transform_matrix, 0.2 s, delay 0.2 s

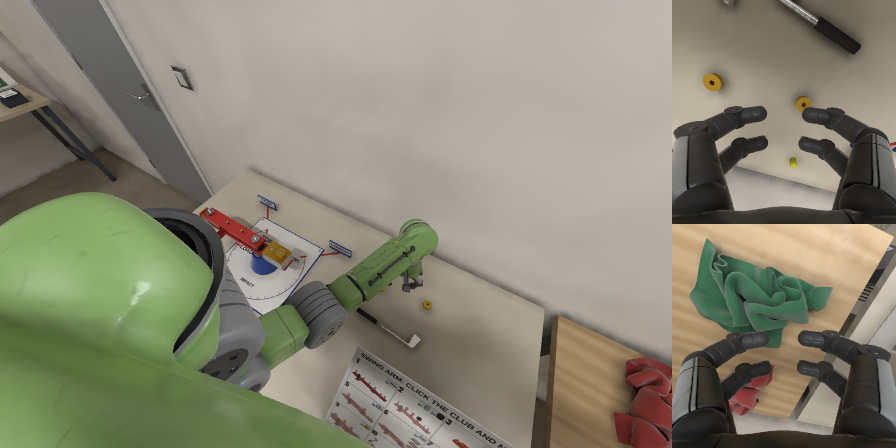R 227 -645 195, 0 0 -100, -31 95 0, 28, tips 18 -22 130, 18 22 130, -18 22 130, -18 -22 130. L 493 40 100, 0 1 -100, -35 94 1, 34, tips 19 25 131, 18 -25 131, -18 -25 131, -18 25 131. Base. Camera 97 36 852, 52 31 -79, 51 -86 0
right matrix: -0.949 -0.314 0.001 0.227 -0.314 0.949 0.001 -0.645 -0.001 0.000 -1.000 0.195; gripper: 0.028; thumb: 0.018 -0.022 0.130; index: 0.018 0.022 0.130; middle: -0.018 0.022 0.130; ring: -0.018 -0.022 0.130
left matrix: -0.937 -0.350 -0.003 0.493 -0.350 0.937 0.009 0.040 0.000 0.010 -1.000 0.100; gripper: 0.034; thumb: 0.019 0.025 0.131; index: 0.018 -0.025 0.131; middle: -0.018 -0.025 0.131; ring: -0.018 0.025 0.131
base: 0.000 0.000 0.000

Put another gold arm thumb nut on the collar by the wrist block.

right matrix: -0.949 -0.314 0.001 0.227 -0.314 0.949 0.001 -0.645 -0.001 0.001 -1.000 0.195; index: 0.018 0.023 0.131; middle: -0.018 0.022 0.131; ring: -0.018 -0.022 0.131
left matrix: -0.952 -0.307 0.003 0.513 -0.307 0.952 -0.004 -0.058 -0.002 -0.005 -1.000 0.076
